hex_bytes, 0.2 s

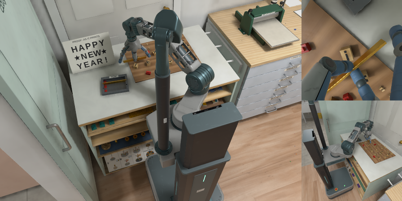R -159 1131 1252, 0 100 1, -24 -1 97, 0, tips 0 -9 156, 97 0 155, 0 9 157, -98 0 156. Base. Camera 1206, -4 78 62, 100 5 0

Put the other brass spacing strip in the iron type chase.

98C5F18088017EF83CFFA800800800800800800800800800800800800800800800
